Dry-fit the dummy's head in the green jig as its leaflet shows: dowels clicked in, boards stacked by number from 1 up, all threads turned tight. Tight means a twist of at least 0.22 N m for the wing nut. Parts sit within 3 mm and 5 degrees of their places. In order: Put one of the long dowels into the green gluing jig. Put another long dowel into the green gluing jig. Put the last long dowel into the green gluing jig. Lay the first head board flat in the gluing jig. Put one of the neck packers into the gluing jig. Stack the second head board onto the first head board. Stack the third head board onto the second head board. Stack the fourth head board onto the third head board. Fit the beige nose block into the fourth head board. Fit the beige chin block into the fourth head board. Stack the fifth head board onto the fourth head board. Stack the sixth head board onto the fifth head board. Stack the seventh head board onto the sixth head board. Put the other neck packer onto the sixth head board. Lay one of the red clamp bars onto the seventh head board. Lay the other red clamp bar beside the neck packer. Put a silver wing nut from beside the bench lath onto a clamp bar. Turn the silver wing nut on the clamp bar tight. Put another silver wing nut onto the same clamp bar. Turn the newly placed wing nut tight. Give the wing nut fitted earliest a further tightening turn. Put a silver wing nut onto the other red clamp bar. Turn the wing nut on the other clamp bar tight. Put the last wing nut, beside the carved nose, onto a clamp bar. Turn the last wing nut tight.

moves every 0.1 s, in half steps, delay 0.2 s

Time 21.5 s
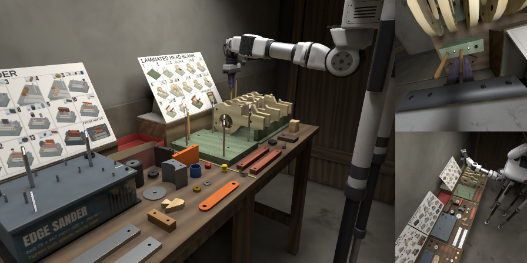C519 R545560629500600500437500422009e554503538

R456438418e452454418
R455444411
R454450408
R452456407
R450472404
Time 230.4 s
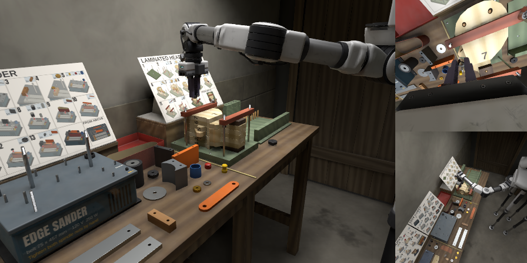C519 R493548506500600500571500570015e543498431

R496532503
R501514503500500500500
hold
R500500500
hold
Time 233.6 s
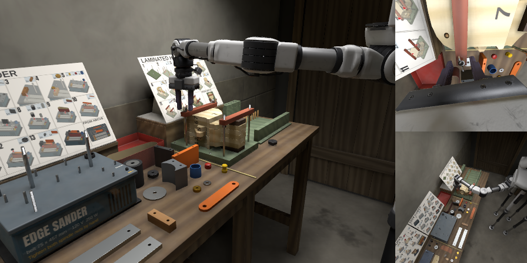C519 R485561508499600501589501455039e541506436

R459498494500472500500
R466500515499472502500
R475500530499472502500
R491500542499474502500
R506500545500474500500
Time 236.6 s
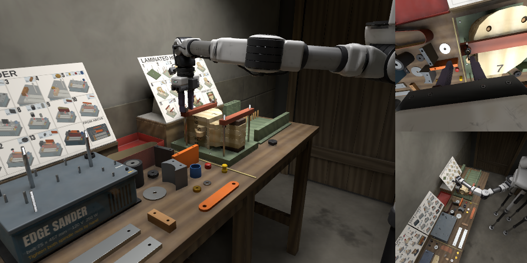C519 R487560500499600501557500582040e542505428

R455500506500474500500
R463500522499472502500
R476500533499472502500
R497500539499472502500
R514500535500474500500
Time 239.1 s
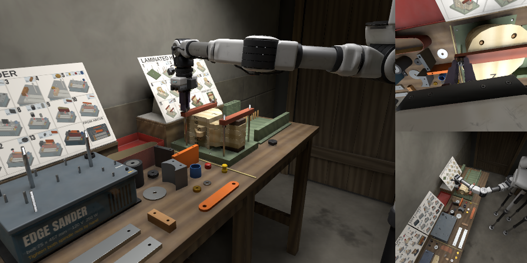C519 R486561508499600500565500576014e541505436

R498500499500612500500
R498500499500608500500
R498500499500590500500
R498500499500568500500
R498500499500540500500
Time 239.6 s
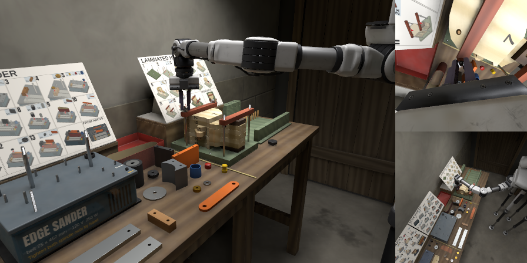C519 R486561508499600500600501492014e541506436

hold
hold
hold
R496500498500546500500
R496500498500586500500
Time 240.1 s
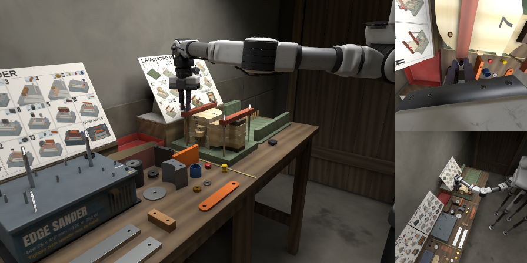C519 R486561508500600500595501469014e541506436

R496500498499572502500
R496500498499530502500
hold
hold
R496500498499546502500
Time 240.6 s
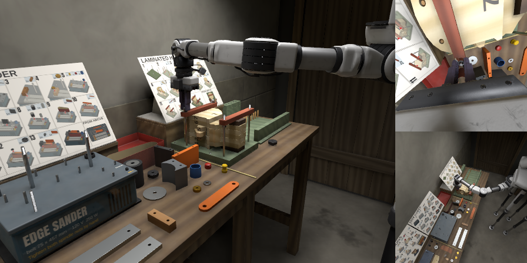C519 R486561508500600500574500433014e541507436

R496500498499586502500
R498500499500572500500
hold
hold
R498500499501502503500
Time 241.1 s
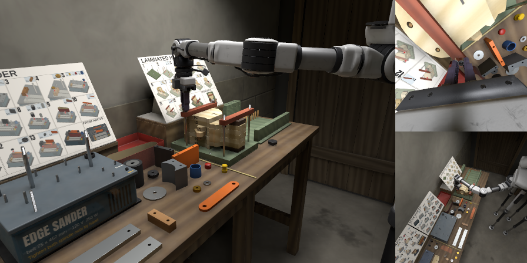C519 R486561508500600500542500409014e541507436

hold
hold
R498500499500548500500e500506500
R498500499500586500500
R497500501500574500500
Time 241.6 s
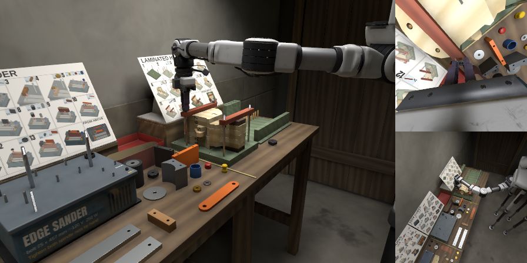C519 R486561508499600500540500408014e541507436

hold
hold
hold
R498500499500504500530
hold
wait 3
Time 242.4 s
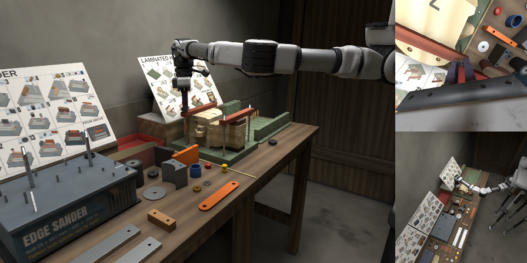C519 R486561508500600500501500400014e541508436

hold
hold
hold
R499486502502498501500
R501460503500494500500
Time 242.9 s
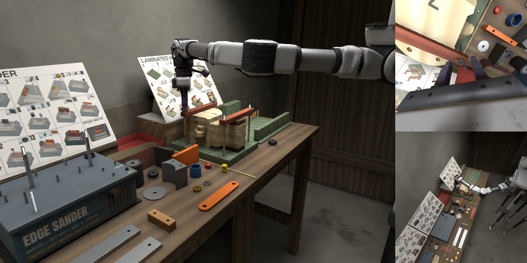C519 R486561508500600500500500400044e541508436

R510450511500476500496
R523466526500448500500
R532486539500426500494
R533494542500416500500
R535496543500414500500
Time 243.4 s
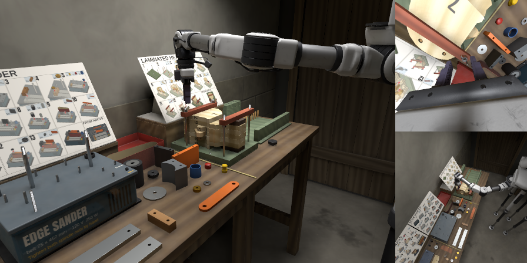C519 R489553511499600500524500403038e541504438

R535496543500412500500
R537496544500412500496
R535496543502412501500
R535496543502412501500
R535496543500412500500
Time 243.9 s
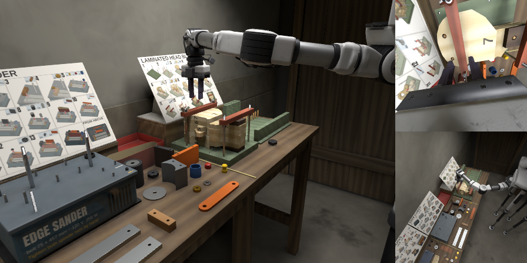C519 R498552522499600500584500446034e541502443

R535496543500412500500e502496529
R535496543500412500500e502498528
R535496543502412501500
R537496544502412501500
R535496543500412500500
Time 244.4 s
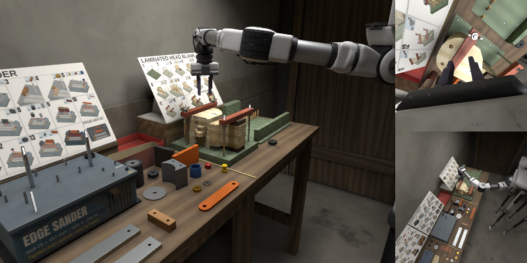C519 R506551533499600500598501521034e542500450

R534496540500414500500
R529504533500430500500
R517520519500456500500
R508526511500480500500
hold
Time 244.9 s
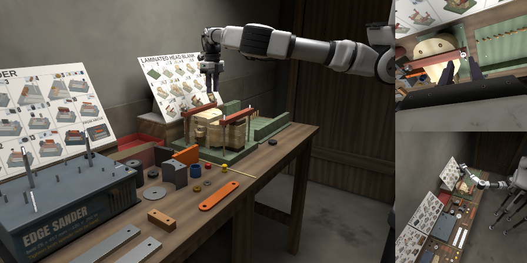C519 R515551543499600500562501578034e543498457

hold
hold
hold
hold
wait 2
R497516501500510500500
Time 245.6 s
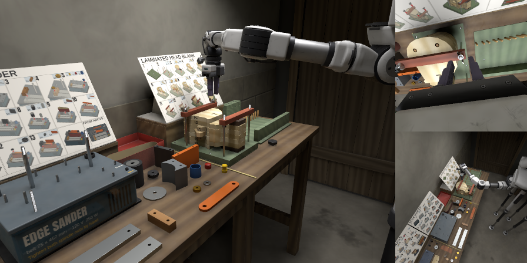C519 R515554544499600500558501581034e543499458

R496532500500520500500
R496540500500516500500
R498534499
R500520500
hold
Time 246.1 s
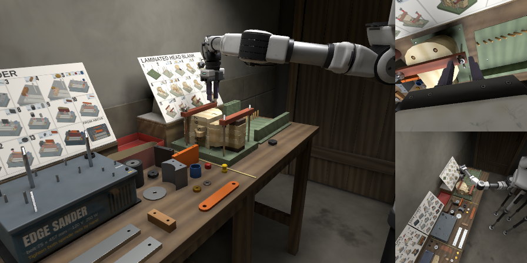C519 R514560544499600500565501576034e543502458

hold
R500500500500500500465
hold
hold
hold
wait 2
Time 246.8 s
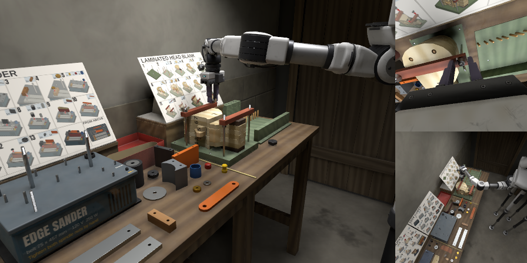C519 R514561544499600500566501576023e542503458

R500500500500508500500
R500500500500544500500
R500500500500584500500
R498500499500608500500
R498500499500614500500
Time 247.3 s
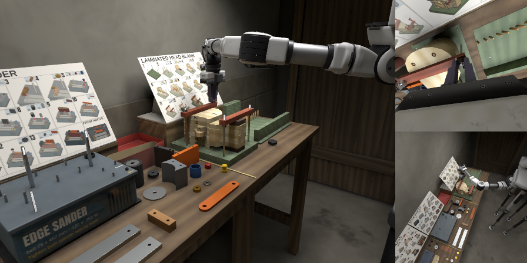C519 R515561544499600500579501562014e542503458

R498500499498616499500
R498500499498616499500
R498500499500614500500
R498500499500614500500
R498500499499616502500
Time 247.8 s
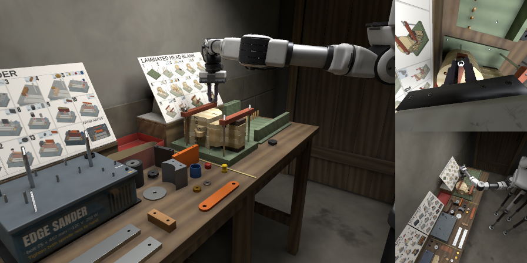C519 R515561544500600500595500468015e542505458

R498500499499614502500
R498500499500596500500
R498500499500572500500
R498500499500542500500
hold
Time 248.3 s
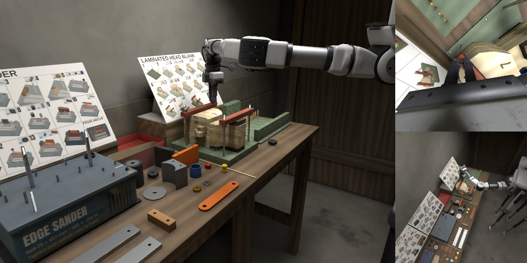C519 R515561544500600500535500406015e542506458

hold
hold
R498500499502504501530
hold
hold
R498500499500502500500
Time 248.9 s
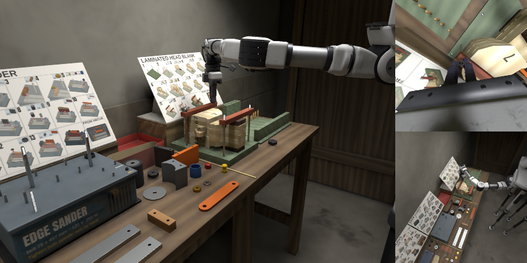C519 R515561544500600500523500403015e542506458

hold
hold
R503488504
R505466504500498500500
R520464514500482500489
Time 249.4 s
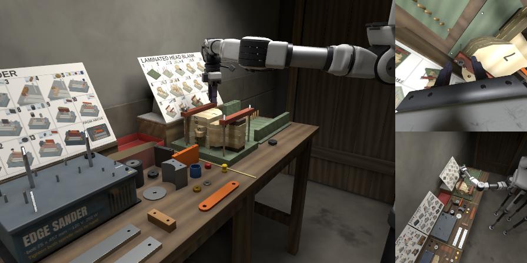C519 R514561544499600500522500403045e542506457

R548486529500458500500
R572516545500440500487
R581532553500432500500
R585536555500430500500e508516539
R585538553500430500500e509522542
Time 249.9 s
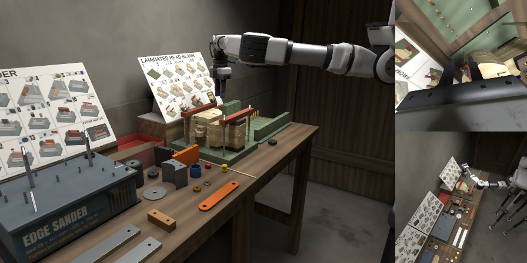C519 R525558551499600500551500414032e543503461

R575534546500436500500e510518540
R558526536502450501500
R537516524502468501500
hold
R504502502501496498500
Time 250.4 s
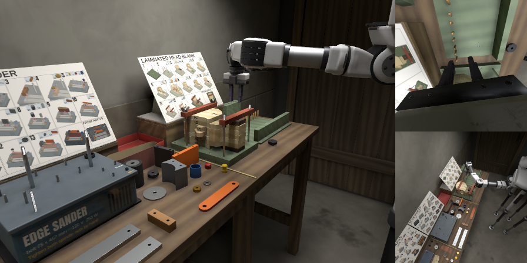C519 R543566562499600500587501451032e545507471

hold
hold
B501499500
B503495500
B506489500
